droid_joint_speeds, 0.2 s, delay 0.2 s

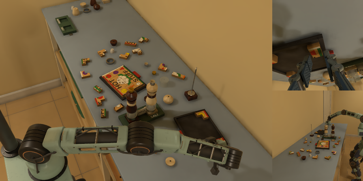R joints 30 74 9 43 34 83 60, 661 -114 48, 8 71 -70, -99 12 0, 30. Torso joints 387. Base. Camera 99 -644 1135, 30 63 -72, 90 -43 0

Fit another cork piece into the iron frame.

[-0.32, -0.44, -0.01, 0.68, 0.11, -0.58, 0.36, 0.49, 0.000, 0.000, 0.000, 0.00]
